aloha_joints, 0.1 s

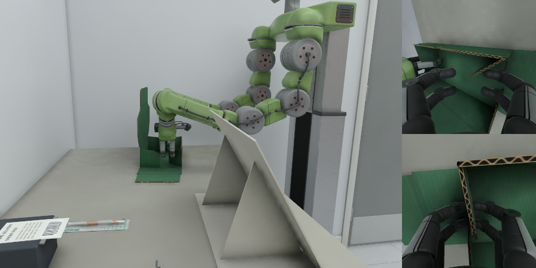R joints -4 1 51 56 129 136 51, 541 -162 5, 2 0 -100, 15 99 1, 0, tips 18 -1 135, 18 12 135, -18 7 136, -18 -7 136. L joints -3 6 49 54 164 138 46, 540 35 66, -6 -57 -82, 8 82 -57, 44, tips 18 31 131, 18 -29 130, -18 -30 131, -18 30 131. Torso joints 632. Base. Camera 605 1213 364, -16 -97 -20, -99 16 1
[-0.045, 0.112, 0.857, 0.935, 2.863, 2.408, 0.805, 0.35, 0.018, 0.031, 0.131, 0.018, -0.029, 0.130, -0.018, -0.030, 0.131, -0.018, 0.030, 0.131, -0.073, 0.016, 0.892, 0.978, 2.249, 2.379, 0.898, 0.00, 0.018, -0.001, 0.135, 0.018, 0.012, 0.135, -0.018, 0.007, 0.136, -0.018, -0.007, 0.136, 0.632, 0.000, 0.000, 0.000]

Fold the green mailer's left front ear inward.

[-0.096, 0.080, 0.841, 1.008, 2.881, 2.389, 0.877, 0.34, 0.018, 0.029, 0.131, 0.018, -0.029, 0.130, -0.018, -0.029, 0.130, -0.018, 0.030, 0.130, -0.074, 0.023, 0.846, 0.973, 2.273, 2.336, 0.927, 0.00, 0.018, 0.007, 0.130, 0.018, 0.005, 0.136, -0.018, -0.001, 0.133, -0.018, 0.002, 0.133, 0.632, 0.000, 0.000, 0.000]
